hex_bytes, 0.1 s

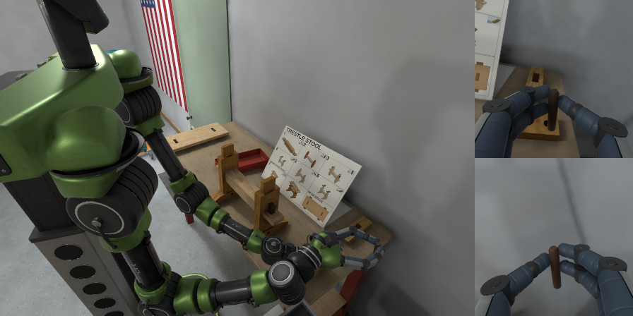R 325 524 360, 99 -14 -3, 0 23 -97, 7, tips 0 -12 145, 12 13 146, -12 13 146. L 328 737 514, 87 18 46, 48 -12 -87, 7, tips 0 12 145, 12 -12 146, -12 -12 147. Base. Camera 833, -1 57 82, 100 2 0

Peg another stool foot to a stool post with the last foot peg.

800800800800800800FFF80080080080080080080080080082E7D66BA7CA77A6C4FFF800800800800800800800800800800800800
